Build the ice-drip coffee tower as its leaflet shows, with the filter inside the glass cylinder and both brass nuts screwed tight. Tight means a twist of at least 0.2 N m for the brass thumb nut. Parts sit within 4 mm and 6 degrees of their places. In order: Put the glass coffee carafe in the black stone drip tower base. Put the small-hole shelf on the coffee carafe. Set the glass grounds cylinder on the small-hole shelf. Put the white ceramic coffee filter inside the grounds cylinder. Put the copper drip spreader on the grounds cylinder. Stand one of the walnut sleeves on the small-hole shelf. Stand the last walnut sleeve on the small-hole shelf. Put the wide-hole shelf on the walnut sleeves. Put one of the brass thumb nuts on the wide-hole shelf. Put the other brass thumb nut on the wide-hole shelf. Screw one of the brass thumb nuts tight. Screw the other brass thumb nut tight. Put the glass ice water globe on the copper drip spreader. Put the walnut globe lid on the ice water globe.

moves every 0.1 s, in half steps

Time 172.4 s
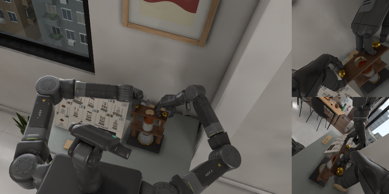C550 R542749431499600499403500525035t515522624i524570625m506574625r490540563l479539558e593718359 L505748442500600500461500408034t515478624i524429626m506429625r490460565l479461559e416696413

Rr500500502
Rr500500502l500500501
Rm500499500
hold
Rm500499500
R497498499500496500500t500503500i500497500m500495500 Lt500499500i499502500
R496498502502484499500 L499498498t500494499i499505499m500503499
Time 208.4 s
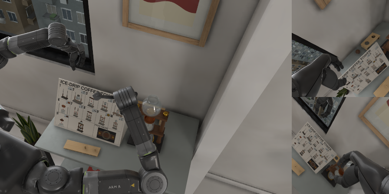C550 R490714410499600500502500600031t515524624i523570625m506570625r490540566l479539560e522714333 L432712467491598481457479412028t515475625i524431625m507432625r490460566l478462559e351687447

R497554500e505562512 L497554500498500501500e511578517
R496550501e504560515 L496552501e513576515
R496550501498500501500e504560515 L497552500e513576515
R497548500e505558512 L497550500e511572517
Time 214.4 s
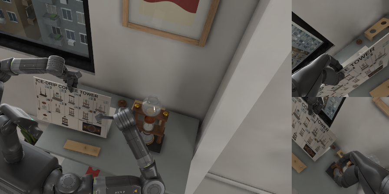C550 R490744410499600500502500600031t515524624i523570625m506570625r490540566l479539560e525751343 L420748461494597478472477407000t515460624i522447625m505448625r490458556l478458551e341716455

L417496524
L418496526e422510497
L419496525
L425496522
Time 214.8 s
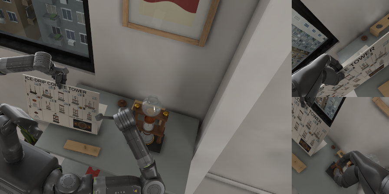C550 R490744410499600500502500600031t515524624i523570625m506570625r490540566l479539560e525751343 L405747466494597478472477407000t515460624i522447625m505448625r490457556l478458551e327718454

L437498518
L456498513
L477496506
hold
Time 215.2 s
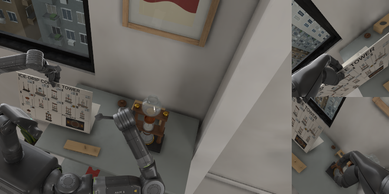C550 R490744410499600500502500600031t515524624i523570625m506570625r490540566l479539560e525751343 L397748468494597478472477407000t515460624i522447625m505448625r490457556l478458551e319720453

L499496498
Lt502474488i499512495
hold
hold
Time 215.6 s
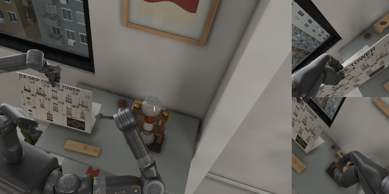C550 R490744410499600500502500600031t515524624i523570625m506570625r490540566l479539560e525751343 L398748468494597478472477407000t515460624i524447625m505448625r490457556l478458551e319720453

R497482513500502500500e498484517
R497468531500504500500e498470530
R495462563500508500500e494450549
R492472592500510500500e490444557
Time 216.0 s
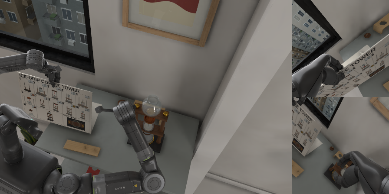C550 R490739418499600500506500600031t515524624i523570625m506570625r490540566l479539560e525746348 L398748468493597478472477407000t515460624i524447625m505448625r490457556l478458551e319720453

R493482612502512499500e483454574
R494494619502512499500
R494502622502512499500
R492510620502512499500
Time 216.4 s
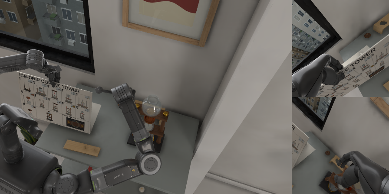C550 R488739440499600499513501599031t515524624i523570625m506570625r490540566l479539560e520739363 L398748468493597478472477407000t515460624i524447625m505448625r490457556l478458551e319720453

R494514619502512499500
R494518619502512499500
R494524619502512499500
R494528619502512499500
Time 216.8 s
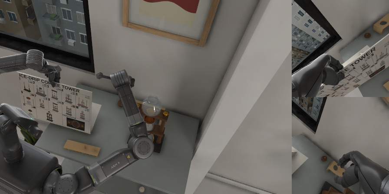C550 R487742462500600499521501598031t515524624i523570625m506570625r490540566l479539560e512738378 L398748468493597478472477407000t515460624i524447625m505448625r490457556l478458551e319720453

R494534616502512499500
R494538613502512499500e442492571
R495544610503512500500
R495550608504512499500
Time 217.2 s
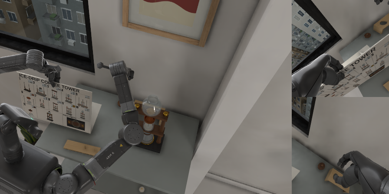C550 R485749481500600499527501596031t515524624i523570625m506570625r490540566l479539560e501737391 L397748468494597478472477407000t515460624i524447625m505448625r490457556l478458551e319720453

R497562603504512499500
R496574593502514499500
R497590572502514499500
R497606549502512499500
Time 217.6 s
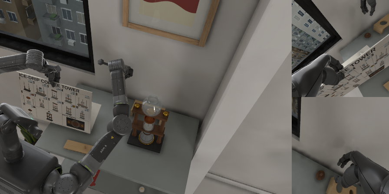C550 R484764500500600499536501593031t515524624i523570625m506570625r490540566l479539560e487739402 L397748468494597478472477407000t515460624i524447625m505448625r490457556l478458551e319720453

R499618524502512499500
R501620507503512500500
R500622497e511564494
R502622496
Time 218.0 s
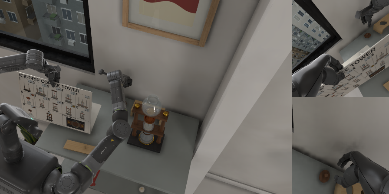C550 R484784502500600500542500591031t515524624i523570625m506570625r490540566l479539560e487751403 L397748468494597478472477407000t515460624i524447625m505448625r490457556l478458551e319720453

R502614496500502500500
R500606497
R497582497
R499558496
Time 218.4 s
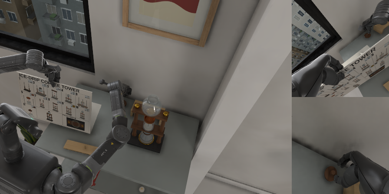C550 R484806502500600499542500591031t515524624i523570625m506570625r490540566l479539560e486761402 L397748468494597478472477407000t515460624i524447625m505448625r490457556l478458551e318720453

R500528497
hold
hold
hold
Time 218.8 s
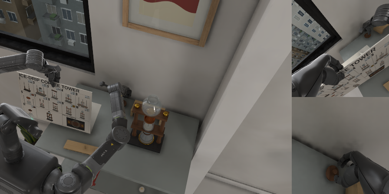C550 R484808502501600500542500591031t515524624i523570625m506570625r490540566l479539560e486763401 L397748468494597478472477407000t515460624i524447625m505448625r490457556l478458551e318720453

hold
hold
R502496496
Lt501474487i497513494
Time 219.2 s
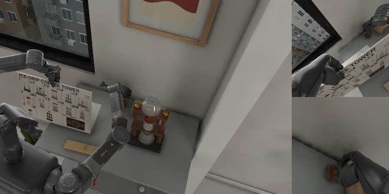C550 R484808502501600500542500591031t515524624i523570625m506570625r490540566l479539560e486763401 L397748468494597478472477407000t515460624i524447625m505448625r490457556l478458551e318720453

hold
hold
R500508497
R500520497501500502500t500502500i500498500m500497500
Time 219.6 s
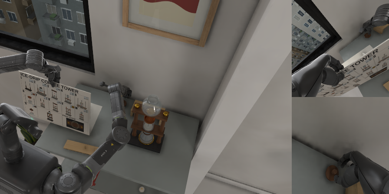C550 R484809502500600500542500591031t515524624i523570625m506570625r490540566l479539560e486763401 L397748468494597478472477407000t514460624i525448625m505448625r490457556l478458551e318720453

R499530498t500504500i500499500m500499500
R499530498t500508499i500497500m500497499r500500498l500500498
R500526497t500501500i500501500m500499500r499500500l501500500
R502522496i500499500r500500501
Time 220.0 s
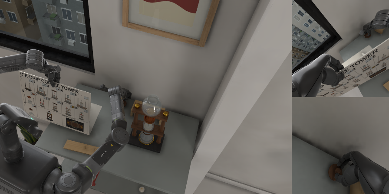C550 R484815502500600500542500591024t515529624i523568625m506567625r490540565l479539559e485766401 L397748468494597478472477407000t514460624i525448625m505448625r490457556l478458551e319720453

Rr500500501l500500501
R500504497
hold
Rt500505500i500496500m500495500
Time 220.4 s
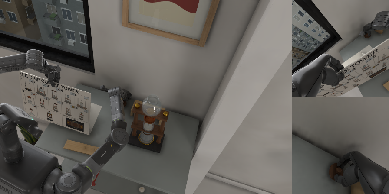C550 R484816502500600500542500591026t515527624i523568625m506567625r490540566l478539560e485767401 L397748468494597478472477407000t514460624i525448625m505448625r490457556l478458551e319720453

hold
Rt500505500i500496500m500495500 Lt503473487i495513494
Rt500505500i500496500m500495500
Rt500504500i500496500m500495500
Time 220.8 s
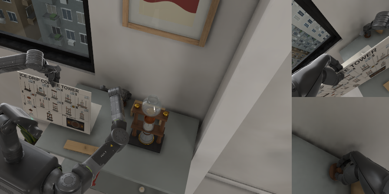C550 R484816502500600500542500591015t515532624i523563625m506562625r490540566l478539560e485767401 L397748468494597478472477407000t514460624i522448625m505448625r490457556l478458551e319720453

Rt500504500i500496500m500495500 Li498512495
Rt500499500i500495500m500500499
Rt500504499i500499500m500498499
Rt500510497i499498499m500496498r500500498l501500498
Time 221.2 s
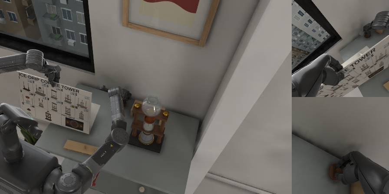C550 R484816502500600500542500591012t515533625i524560626m506560625r490540566l478539560e485767401 L397748468494597478472477407000t514460624i522447625m505448625r490457556l478458551e319720453

Rt501512496r500500497
R500486497t501510497i499497498l501500497
R500466497i500495498m500495498r500500497
R500436497t500508498r500500497l501500497e510468502
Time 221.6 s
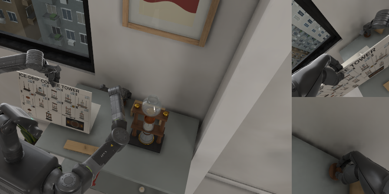C550 R484813502500600500542500591010t516535624i524561625m506559625r490540562l479539556e485766401 L397748468494597478472477407000t514460624i522447625m505448625r490457556l478458551e319720453

R500410497e511454504
R500390497r500500497l500500498e508444506
R497380497500498500500l500500498
R500376497500494500500
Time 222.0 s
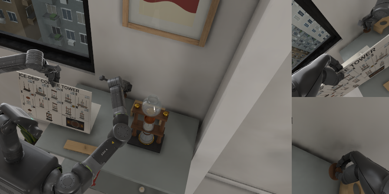C550 R484796502500600500542500591010t516535624i524561625m507559625r490540560l479539554e488757402 L397748468494597478472477407000t514460624i522447625m505448625r490457556l478458551e318720453

R500378497500486500500r500501498l500501498 Lt503473488i498513494m500515491
R502378496500478500500
R502378490500476500500
R509380482500476500500r500501498l500501499 Lm498512493
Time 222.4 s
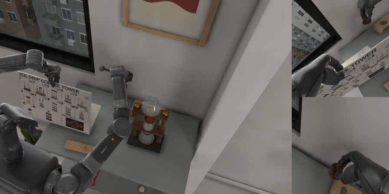C550 R484771502500600500530500596010t516535624i524561625m507559625r490541558l479540552e487746403 L397748468494597478472477407000t514460624i523447625m507448625r490457556l478458551e318720453

R514382473500476500500
R522388461500476500500e516442482 Lm499514492
R528392449500476500500r499502499l500501499 Lm503517489
R536398440500476500500 Lt503473487m502516490
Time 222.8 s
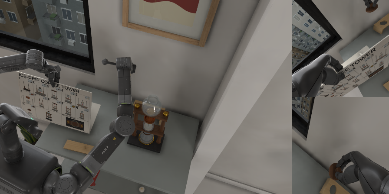C550 R489750495500600500515500599010t516535624i524561625m507559625r490542556l478541551e491735400 L397748468494597478472477407000t515460624i523447625m507448625r490457556l478458551e318720453

R536404434500476500500 Lm498512493
R540408429500474500500
R543412423500474500500
R546420418498476501500t501510497i498495499
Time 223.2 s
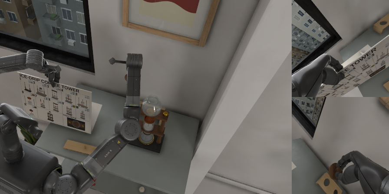C550 R497734482501600501498499600010t516535624i524561625m507559625r490543556l478542551e497728393 L397748468494597478472477407000t515460624i523447625m507448625r490457556l478458551e319720453

R548424417498476501500i498494499m499495498
R550430413498476501500t501511497
R550434410500476500500t501512496i499493498m500494498
R550440407500476500500t501509497i499495498m500496498
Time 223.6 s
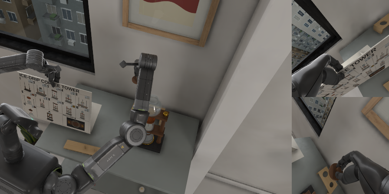C550 R506723468500600500485500599010t516535624i524561626m506558625r490543556l478542551e503723386 L397748468494597478472477407000t515460624i523447625m507448625r490457556l478458551e319720453

R552444406500476500500
R555450403498476501500t500510497i499494498m500495498e519470454
R557456402498476501500t500509497m500496498
R555472403500476500500m500496499
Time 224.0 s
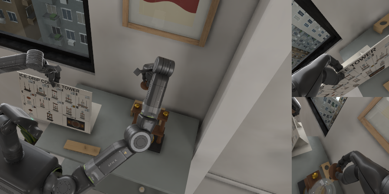C550 R518712449500600500467500595010t516535624i524561625m506558625r490543556l478542551e507718377 L398748468494597478472477407000t515460624i523447625m507448625r490457556l478458551e318720453

R550494407500478500500
R538516427500482500500
R523530455
R507528484498494501500
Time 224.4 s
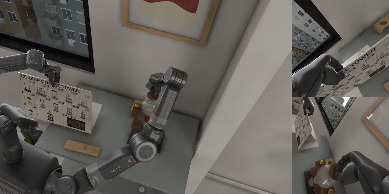C550 R525715438500600501458499591010t516535624i524561625m506558626r490543556l478542551e513721370 L398748468494597478472477407000t515460624i523447625m507448625r490457556l478458551e319720453

R499516496
hold
hold
hold
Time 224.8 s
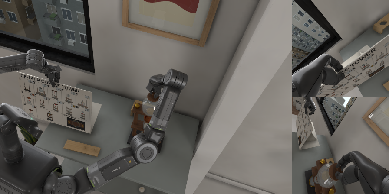C550 R525717437499600500457500590010t516535624i524561625m506558626r490543556l478542551e514723369 L398748468494597478472477407000t515460624i523447625m507448625r490457556l478458551e319720453

hold
R497498500
R496498501
R496498501
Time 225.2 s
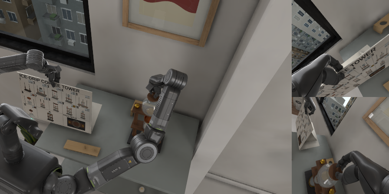C550 R525717437499600500457500590010t516535624i524561625m506558626r490543556l478542551e514723369 L398748468493597478472477407000t515460624i523447625m507448625r490457556l478458551e319720453

R496498501
hold
hold
hold
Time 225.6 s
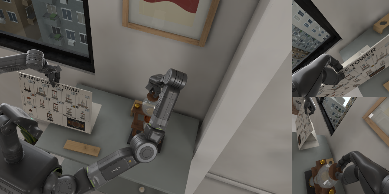C550 R525717438499600500457500590010t516535624i524561625m506558626r490543556l478542551e514723369 L398748468493597478472477407000t515460624i523447625m507448625r490457556l478458551e319720453

R497498497503500497500
R499500496507500496500
R501502494509500498500
hold
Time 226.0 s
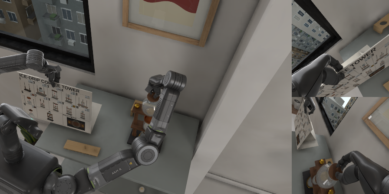C550 R525718437500600504457497590010t516535624i524561625m506558626r490543556l478542551e515725368 L398748468494597478472477407000t515460624i523447625m507448625r490457556l478458551e319720453

R500500497
R497504500
R497508500
R496510498
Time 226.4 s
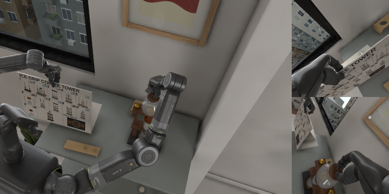C550 R525719438500600504457496590010t516535624i524561625m506558626r490543556l478542551e516727367 L398748468494597478472477407000t515460624i523447625m507448625r490457556l478458551e319720453

R497510497
R497508497 Li498512495m498513492
R499504498
hold
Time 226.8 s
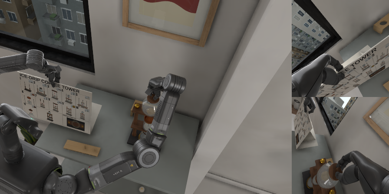C550 R525721438500600504457496590010t516535624i524561625m506558626r490543556l478542551e517728367 L398748468493597478472477407000t515460624i523447625m509448625r490457556l478458551e319720453

Lt502473487m496512494
hold
hold
Lt503473487m499515491
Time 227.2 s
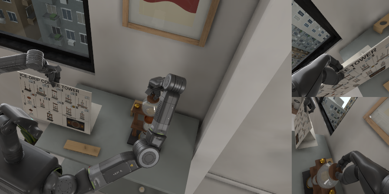C550 R525721438500600504457496590010t516535624i524561625m506558625r490543556l478542551e517728367 L398748468494597478472477407000t514460624i523447625m504447625r490457556l478458551e319720453

R497498497t500508498
hold
Lt503473487m497513493
hold
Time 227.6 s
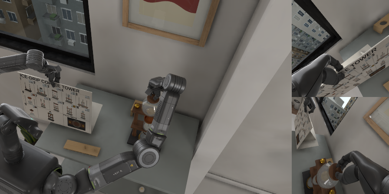C550 R525721438500600504457496590010t516534624i524560625m506558625r490543556l478542551e517728367 L398748468493597478472477407000t515460624i523447625m509448625r490457556l478458551e319720453

hold
Rt500504499i499497499m500498499 L518496490
Rt500499500i500499500m500499500 L539496484
Ri500501500m500501500 L562496478
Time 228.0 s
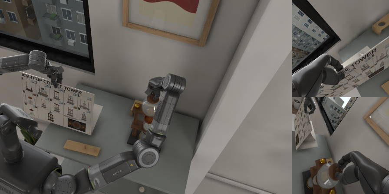C550 R525721438500600504457496590011t515534624i524561625m506558626r490543556l478542551e517728366 L401748467494597478472477407000t515460624i523447625m509448625r490457556l478458551e322720453

Rt500499500i500502500m500502500 L572496474
Rt500498500i500503500m500503500 L577494471
R497498497t500501500i500499500m500501500 L575494472e574478499
Rt500495500i500504500m500506500r500499501l500500501 L575494472502500499500
